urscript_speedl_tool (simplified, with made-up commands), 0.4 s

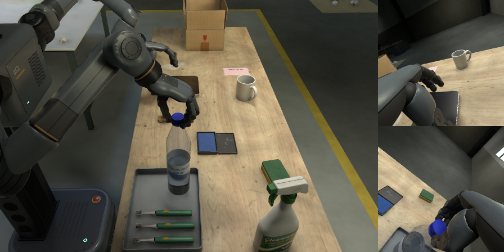R -30 463 588, -1 100 1, 100 1 2, 24, tips 16 26 123, 25 68 125, 6 66 125, -14 60 121. L -101 599 1089, 28 95 -14, -84 18 -51, 78, tips 16 1 124, 28 -93 125, 6 -94 125, -17 -93 121. Camera 1581, 0 64 77, 100 0 0

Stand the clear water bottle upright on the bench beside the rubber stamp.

right: speedl(in_tool([0.072, -0.020, -0.059, 0.01, 0.00, -0.15]), a=5)
right: rq_move(232)
right: set_thumb([0.003, 0.009, -0.004])
right: set_index([0.000, -0.006, -0.004])
right: set_middle([0.000, -0.004, -0.001])
right: set_ring([0.000, 0.000, 0.000])
left: speedl(in_tool([0.000, 0.000, 0.000, 0.00, 0.00, 0.00]), a=5)
left: rq_move(48)
left: set_thumb([0.000, 0.000, 0.000])
left: set_index([0.000, 0.000, 0.000])
left: set_middle([0.000, 0.000, 0.000])
left: set_ring([0.000, 0.000, 0.000])
